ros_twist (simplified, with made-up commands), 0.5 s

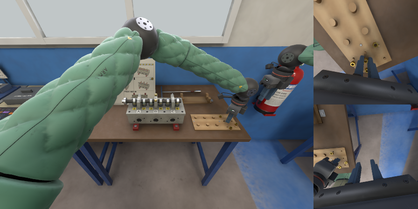R 653 -564 156, 0 0 -100, 14 -99 0, 28. L 616 -408 33, 0 0 -100, 73 -68 0, 12. Base. Head 0 39. Camera 147 -10 532, 77 0 -64, 0 -100 -1

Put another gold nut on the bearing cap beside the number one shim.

right_twist: {linear: {x: -0.001, y: 0.002, z: -0.011}, angular: {x: 0.00, y: 0.00, z: 0.00}}
right_gripper: {position: 0.028}
left_twist: {linear: {x: 0.029, y: 0.189, z: 0.099}, angular: {x: -0.01, y: 0.00, z: 0.04}}
left_gripper: {position: 0.000}
cmd_vel: {linear: {x: 0.000, y: 0.000}, angular: {z: 0.000}}
head: {pan: 0.00, tilt: 0.00}
